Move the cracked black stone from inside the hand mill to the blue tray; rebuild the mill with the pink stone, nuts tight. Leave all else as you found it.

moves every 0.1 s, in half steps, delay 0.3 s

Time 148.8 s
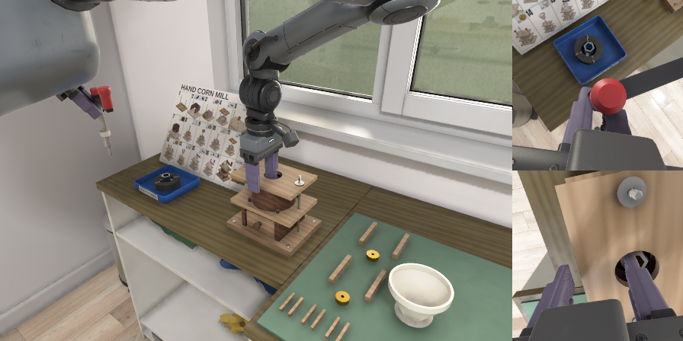C530 R500610430500600500561500579056e548506387 L392584482557582507512500401015e293501439

R542460482500482500500
R570478468500466500500
R586490461500458500500
R590498459500458500500
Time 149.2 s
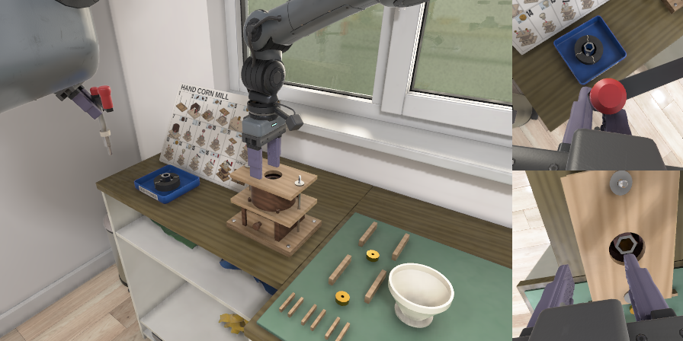C530 R503600429500600501560500580056e550500384 L392583482557582507512500401015e293501439

R591508459500458500500
R589516460500458500500
R585530463500456500500
R579546466501454498500e506500457
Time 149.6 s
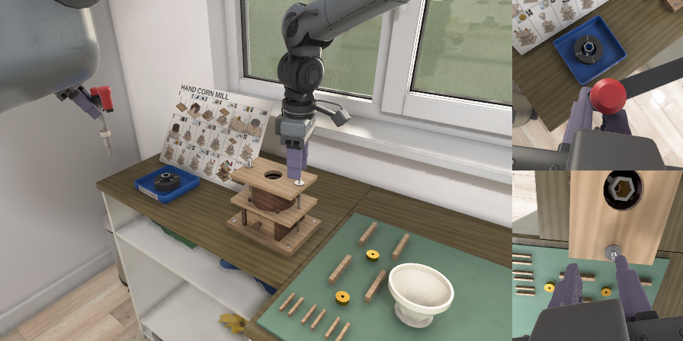C530 R522599420500600500532500595038e557497367 L392584482557582507512500401015e293501439

R570562468501456498500
R564570472500458500500
R560576471500458500500
R558574475501458498500
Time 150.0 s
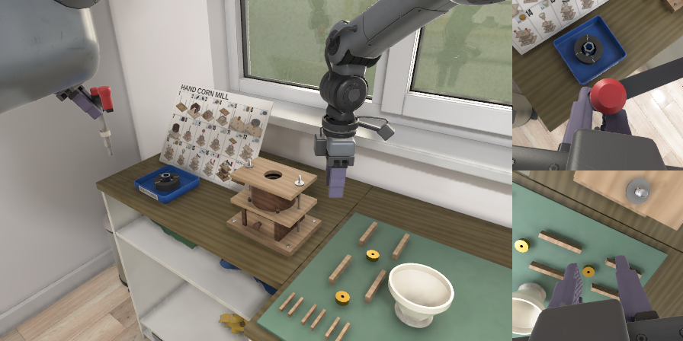C530 R540607412500600500500500600038e559497354 L392584482557582507512500401015e293501439

R555568476501460498500
R548560479501466498500e496526503
R537546484500474500500
R522530489500484500500
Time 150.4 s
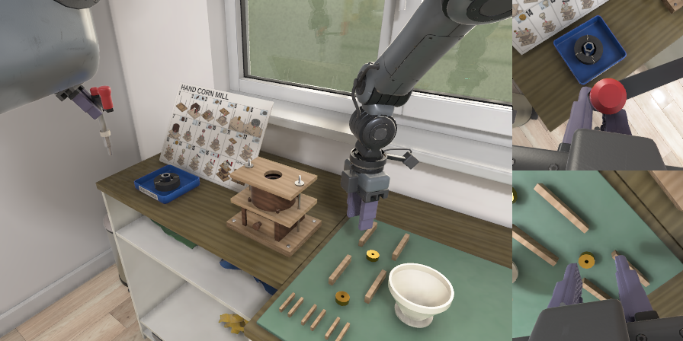C530 R553623406500600500469500595038e559501353 L392584482557582507512500401015e293501439

R512512500501492498500
hold
R500500500
hold
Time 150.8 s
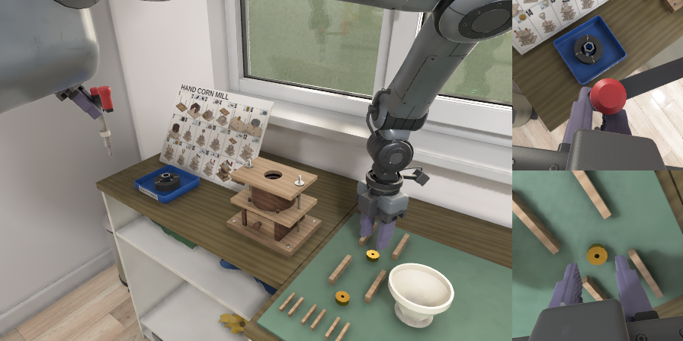C530 R560632403500600500453500588038e558505355 L392583482557582507512500401015e293501439

R500500500
hold
R500502500
R499512502
R499524502
R499530502
R499532502
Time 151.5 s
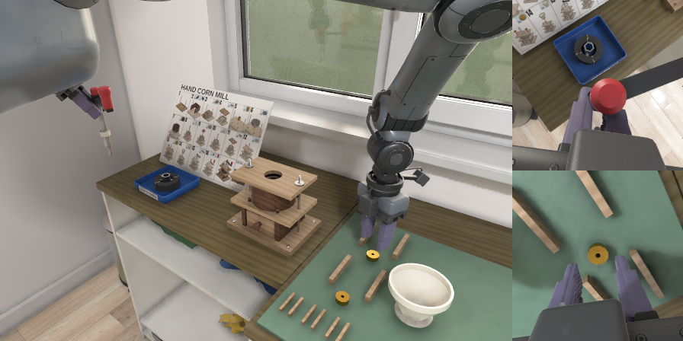C530 R560632403500600500453500588038e558506355 L392584482557582507512500401015e293501439

R500530500
R500528500
R500524500
R499520502
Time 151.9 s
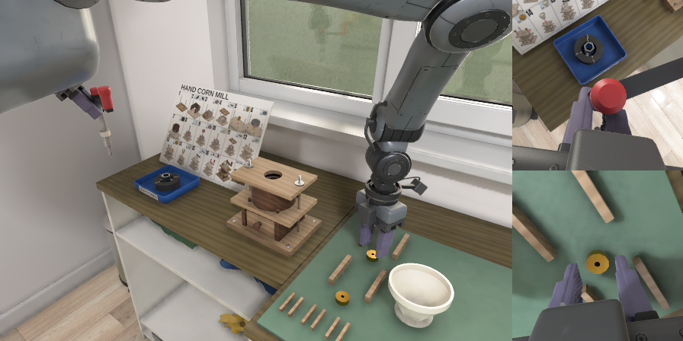C530 R560639403500600500453500588038e557509358 L392584482557582507512500401015e293501439

R499512502
hold
hold
hold
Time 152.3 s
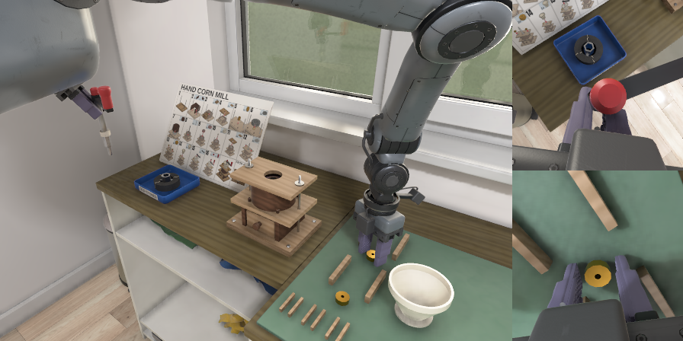C530 R560644403500600500453500588038e555513361 L392584482557582507512500401015e293501439

R500500500502500501462
hold
hold
hold
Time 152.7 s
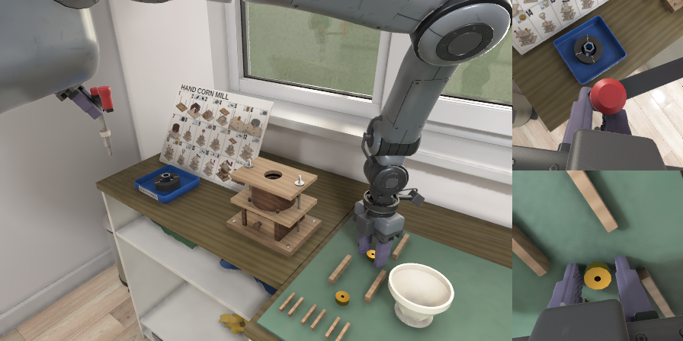C530 R560645403500600500453500588038e555513361 L392584482557582507512500401015e293501439

hold
hold
R501498503
R501488503
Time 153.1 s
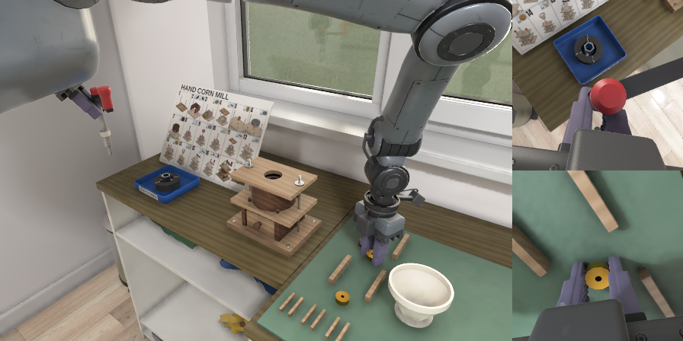C530 R560645403500600500453500588025e555513361 L392584482557582507512500401015e293501439

R499474502
R500458500
R495444504500496500500
R489436508498480499500
R482436511497458501500
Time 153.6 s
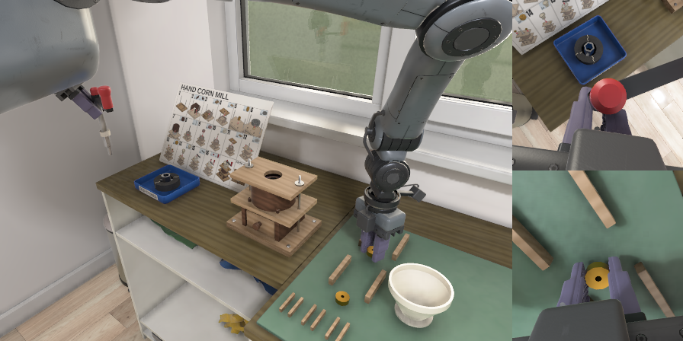C530 R560641403500600500453500588025e556511359 L392584482557582507512500401015e293501439

R475440516499434502500
R470442517500416500500
R466440520500408500500
R465438522500406500500
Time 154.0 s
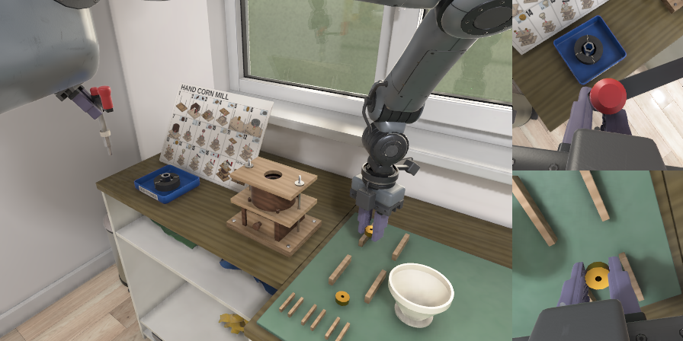C530 R557627405500600500434500575025e558504354 L392584482557582507512500401015e293501439

R462436522500404500500
R462436522500404500500
R464438523500406500500
R465442522499406502500
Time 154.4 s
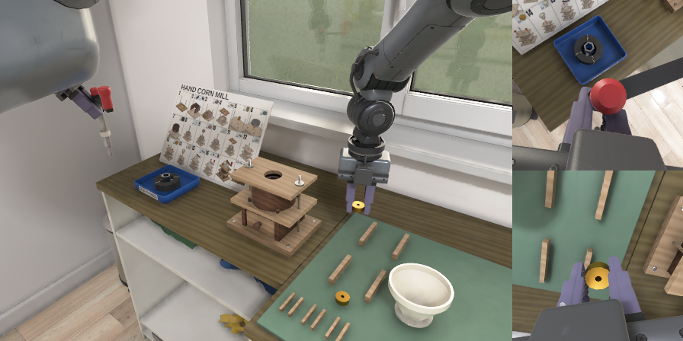C530 R550614409500600500401500515025e559499352 L392584482557582507512500401015e293501439

R465452522497406501500e500478521
R464462523500406500500e499478527
R451466530500406500500
R436470537500406500500
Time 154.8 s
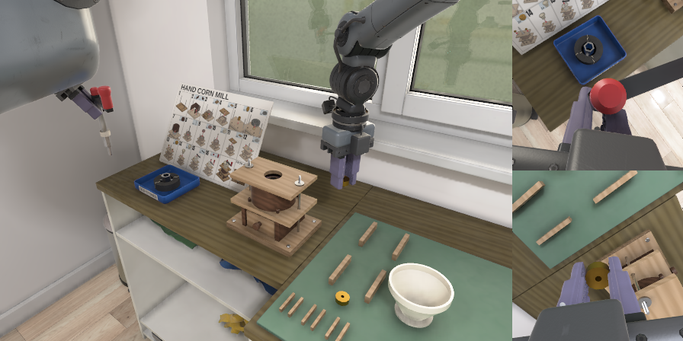C530 R542600414500600500416500446025e559495352 L392584482557582507512500401015e293501439

R432480540500410500500
R440490538500418500500
R456496526500438500500
R472498517500460500500e492488530
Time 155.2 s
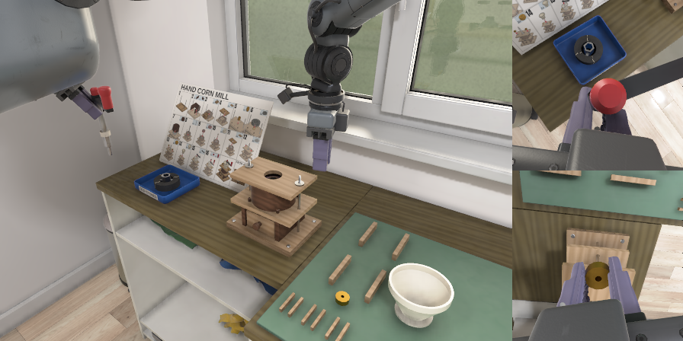C530 R530593421500600500472500404025e558491360 L392584482557582507512500401015e293501439

R486500508500480500500
hold
hold
hold
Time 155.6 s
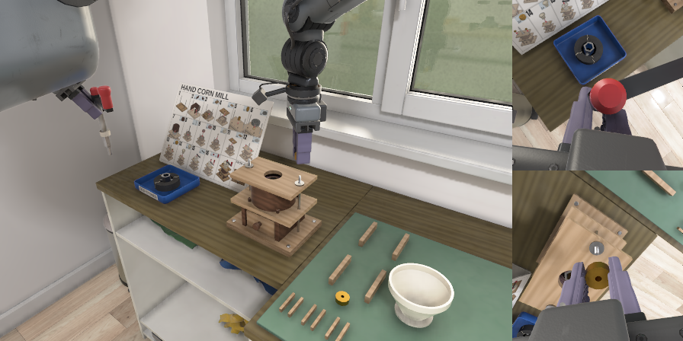C530 R521592426500600500513500401025e556489371 L392583482557582507512500401015e293500439

hold
R500512500500488500500
R500526500500476500500
R500532500500470500500
R502532501500470500500
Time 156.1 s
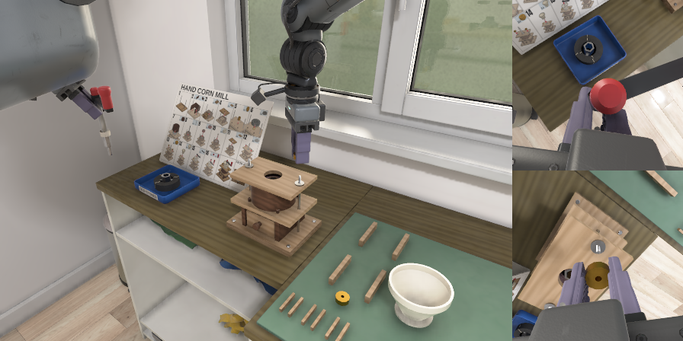C530 R521593426500600500514500401025e555489372 L392584482557582507512500401015e293500439

R502528501500480500500
R499522502
R500522500500498500500
R500522500
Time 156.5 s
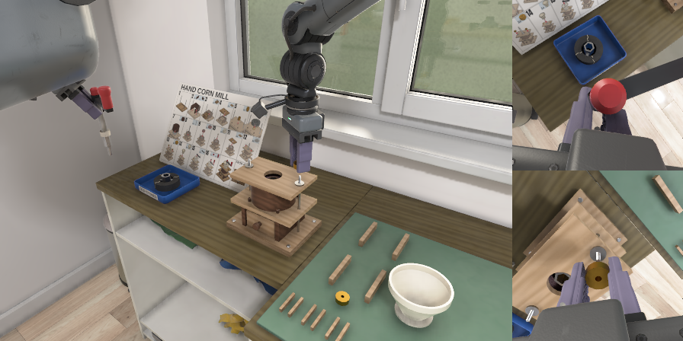C530 R521599426500600500534500406025e555491374 L392584482557582507512500401015e293500439

R500524500
R499532497
hold
R498534495
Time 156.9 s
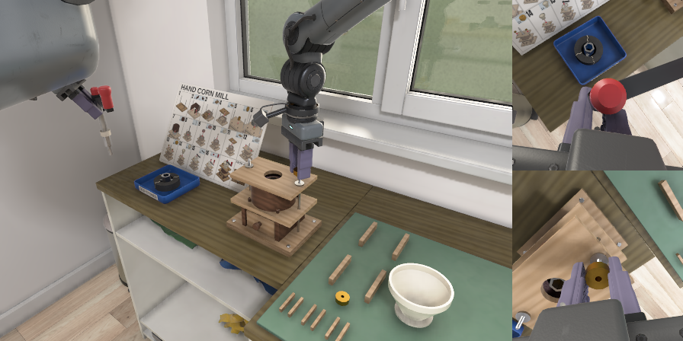C530 R521602427500600500538500407025e554493375 L392583482557582507512500401015e293500439

hold
hold
R498520495
R498510495
R498502495500510500500
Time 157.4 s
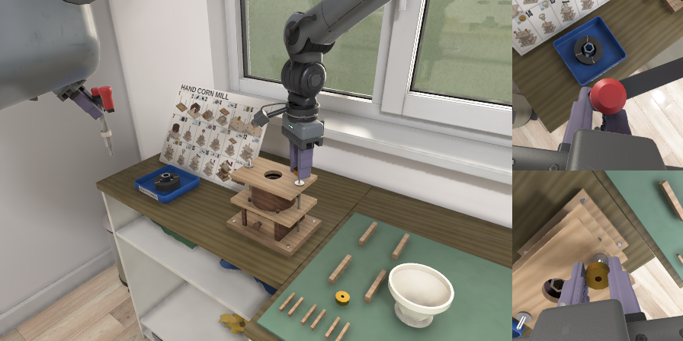C530 R522603427500600500538500408025e554493375 L393584482557582507512500401015e293500439

R497496496500518500500
R498496499500528500500
R499496502500534500500
R500498500500538500500
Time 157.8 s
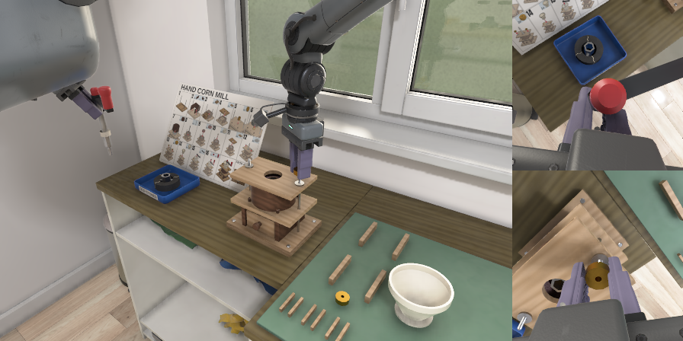C530 R522603427500600500535500407025e555493374 L392584482557582507512500401015e293500439

R500500500500538500500
R500500500500538500500
R502498501500538500500
R500500500500538500500e501500498
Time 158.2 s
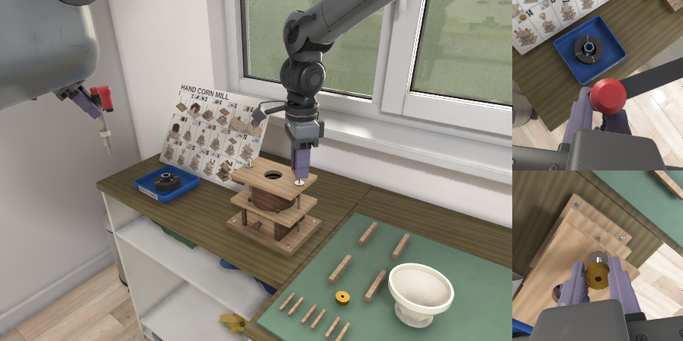C530 R521602426500600500512500401025e555494374 L392583482557582507512500401015e293500439

R500500500500538500500
R499500502500538500500
R500500500500536500500
R500498500500536500500
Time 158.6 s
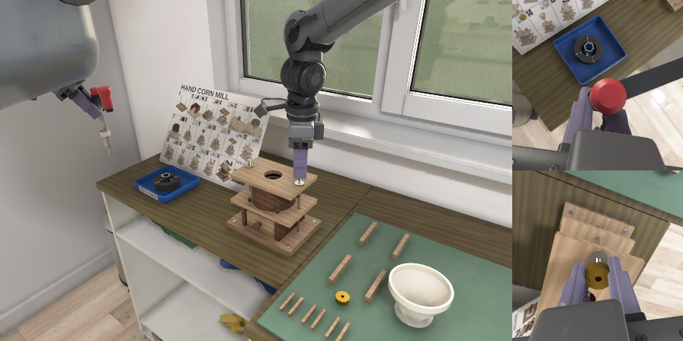C530 R521602426500600500483500401025e555495373 L392583482557582507512500401015e293500439

R500498500500538500500
R500500500500538500500
R499500502500538500500
R499500502500538500500e500500500
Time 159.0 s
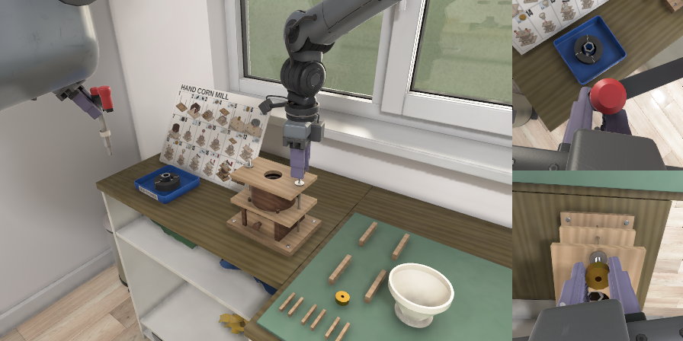C530 R521602426500600500456500410025e555495373 L392583482557582507512500401015e293500439

R502500501500538500500
R502500501500538500500
R500500500500538500500
R499500502500536500500
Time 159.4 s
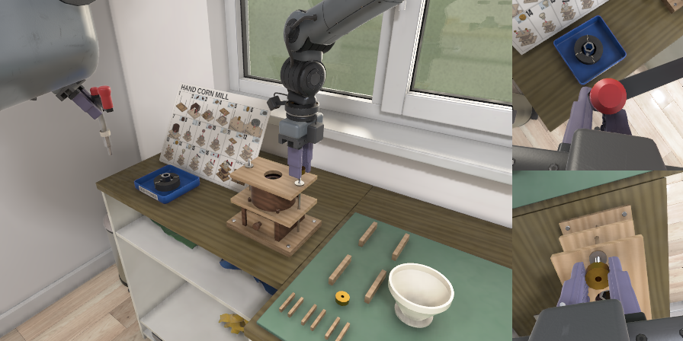C530 R521602426500600500431500427025e555496372 L392583482557582507512500401015e293500439

R500500500500536500500
R500500500500538500500
R500498500500538500500e501500498
R499498502500538500500
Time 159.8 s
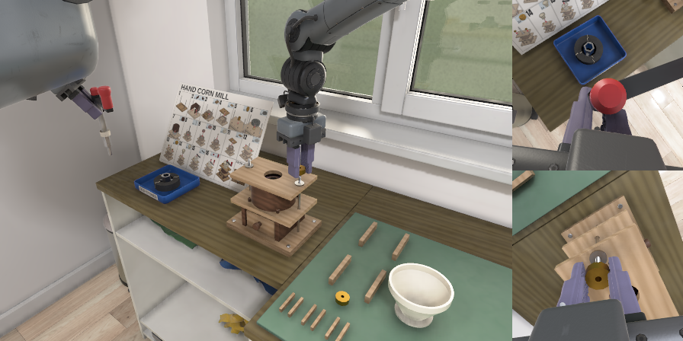C530 R521602426500600500414500450025e555497372 L392584482557582507512500401015e293500439

R499498502500538500500
R500500500500538500500
R502500501500538500500
R500500500500538500500
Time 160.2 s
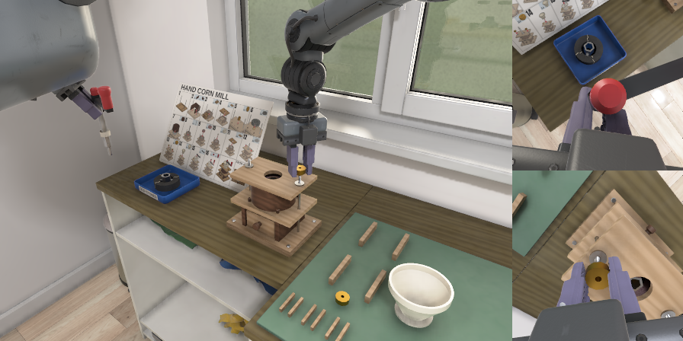C530 R521602426500600500403500477025e555498372 L392584482557582507512500401015e293500439

R500500500500538500500
R500500500500536500500e499500502
R500500500500536500500
R499498502500538500500
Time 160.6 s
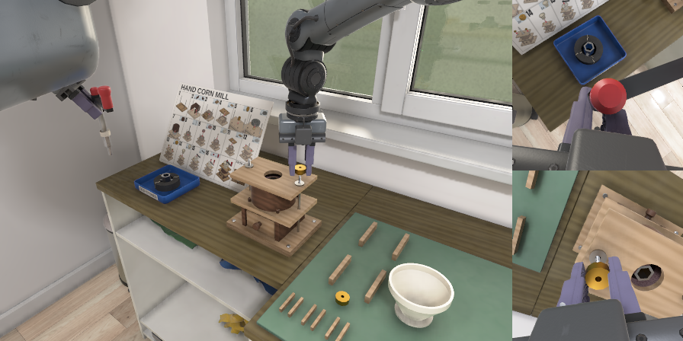C530 R521602426500600500400500506025e555499371 L392583482557582507512500401015e293500439

R500500500500538500500
R500500500500538500500
R500500500500538500500
R500498500500538500500
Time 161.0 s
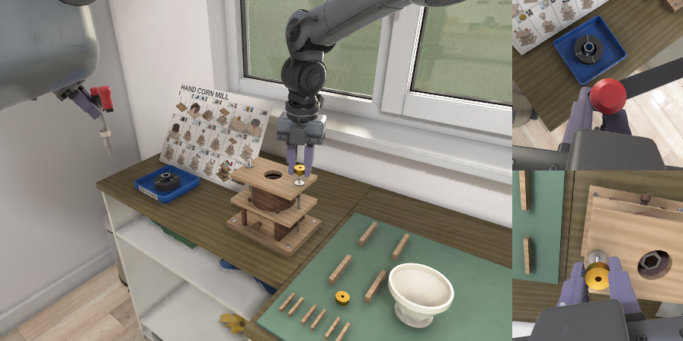C530 R521602426500600500406500534025e555499371 L392584482557582507512500401015e293500439

R500500500500538500500
R499500502500538500500e499496506
R501498503500538500500
R502498501500536500500
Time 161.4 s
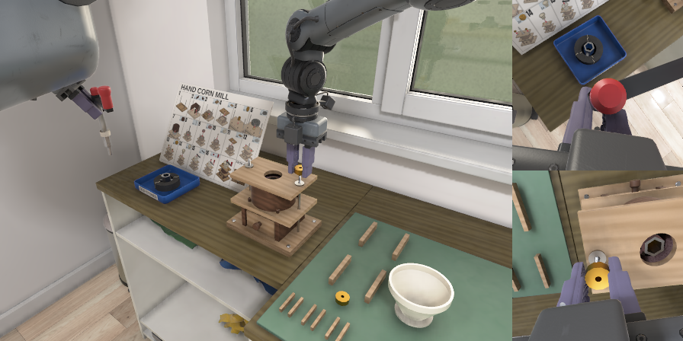C530 R521601426500600500420500560025e556500370 L392584482557582507512500401015e293500439

R500500500498536499500
R500500500500538500500
R499498502500538500500
R500500500500538500500
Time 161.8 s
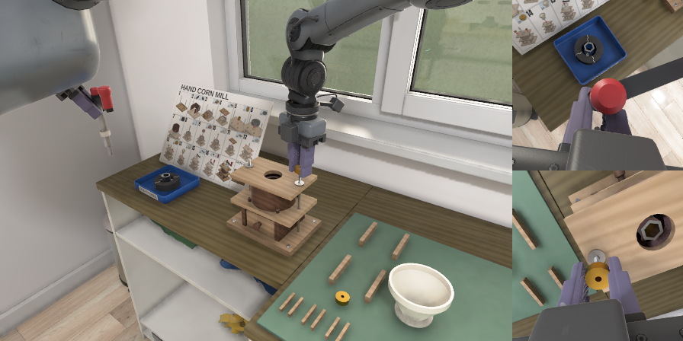C530 R521601426500600500440500580025e556500370 L392583482557582507512500401015e293501439

R499500502500538500500
R500500500500538500500
R500498500500538500500
R500498500500536500500
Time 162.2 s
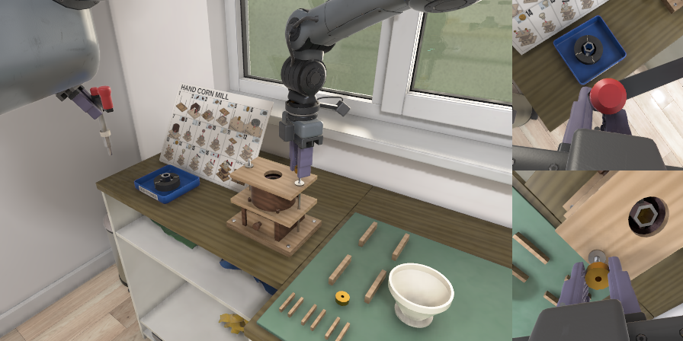C530 R521601426500600500466500594025e556501370 L392584482557582507512500401015e293501439

R500500500500536500500
R500500500500538500500
R499500502500538500500
R499500502500538500500
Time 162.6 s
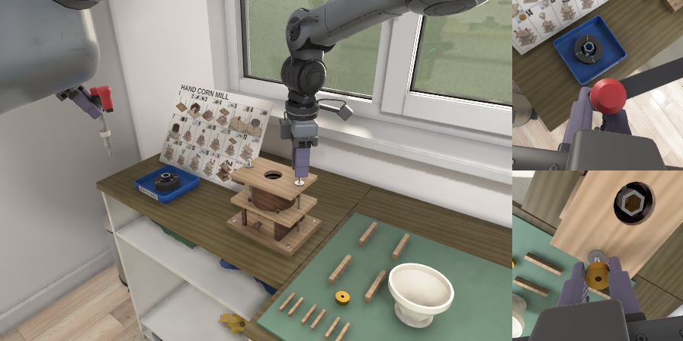C530 R521601426500600500494500600025e556502369 L392584482557582507512500401015e293501439

R500500500500538500500e499498502
R500498500500538500500
R501498503500538500500
R500500500500538500500
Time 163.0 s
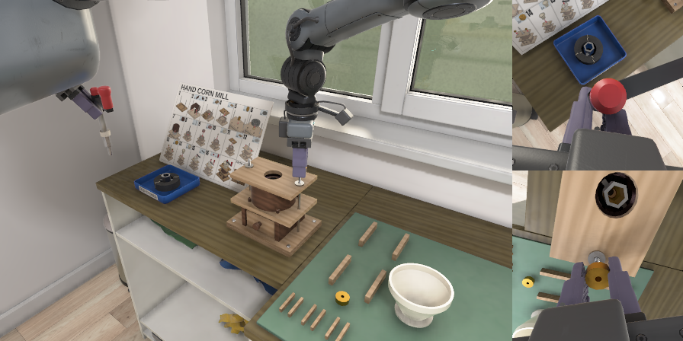C530 R521601426500600500524500597025e556503369 L392584482557582507512500401015e293501439

R500500500500536500500
R500498500500536500500
R500498500500538500500
R500500500500538500500
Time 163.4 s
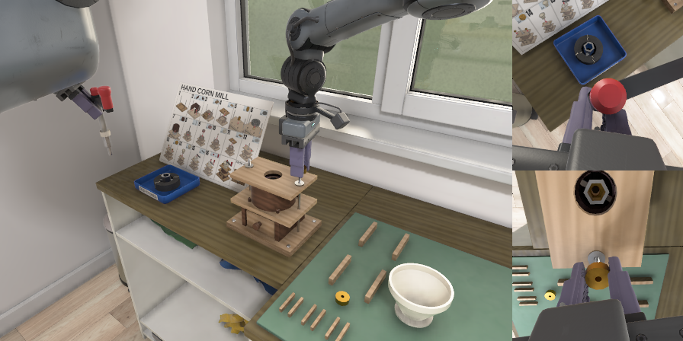C530 R521601426500600500551500586025e556503369 L392584482557582507512500401015e293501439

R500500500500538500500
R499500502500538500500
R499500502500538500500e501494503
R500500500500538500500
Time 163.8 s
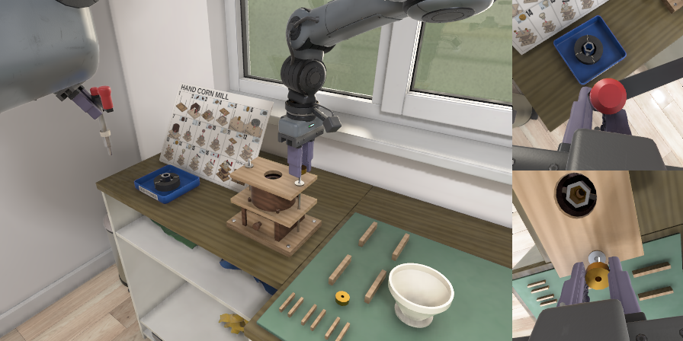C530 R521601426500600500573500568025e556504368 L392584482557582507512500401015e293501439

R502498501500536500500
R500498500499536502500
R500500500500538500500
R500500500500538500500
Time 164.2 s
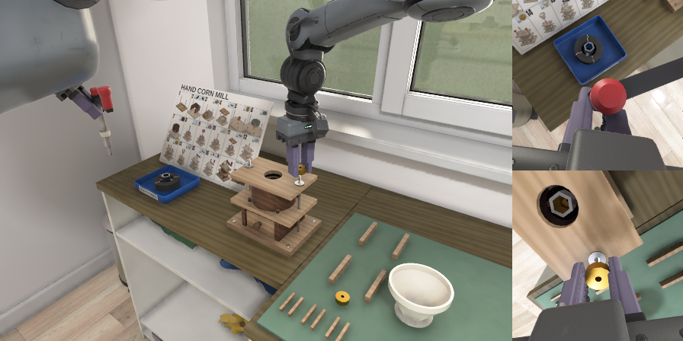C530 R521601426500600500590500544025e556503369 L392584482557582507512500401015e293501439

R499500502500538500500
R499498502500538500500
R500498500500538500500
R500500500500538500500
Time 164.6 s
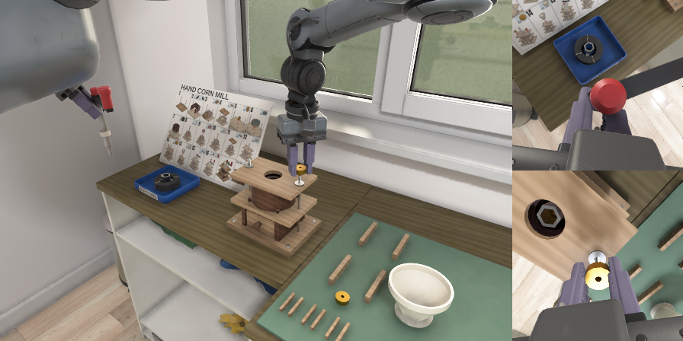C530 R521601426500600500599500517025e556504368 L392583482557582507512500401015e293501439

R500500500500538500500
R500498500500538500500
R502498501500536500500
R502500501500536500500
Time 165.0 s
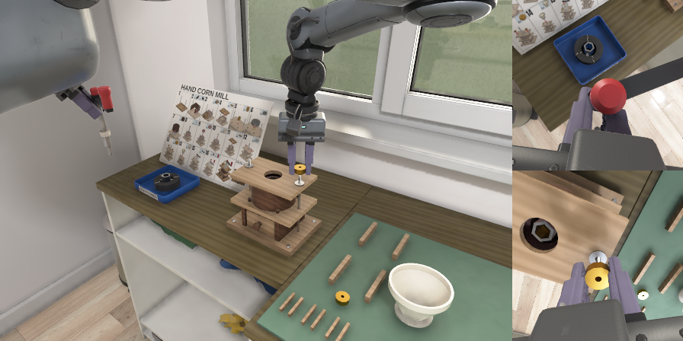C530 R521601426500600500599500487025e555505368 L392584482557582507512500401015e293501439

R500500500500536500500
R500500500500522500500
hold
hold
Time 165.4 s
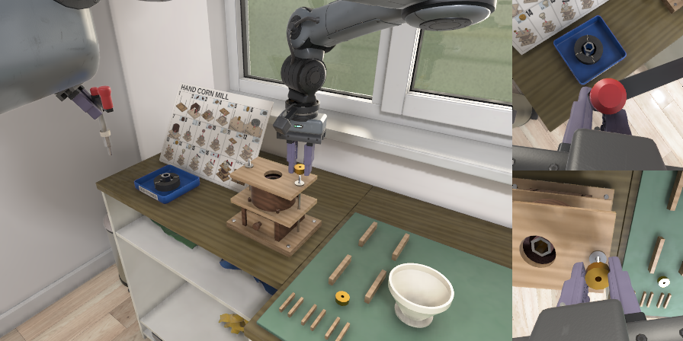C530 R521601426500600500592500460025e555506368 L392584482557582507512500401015e293501439

R499500502500500500500
hold
R499498502500502500500
R500498500500516500500e500492504
R500500500500530500500
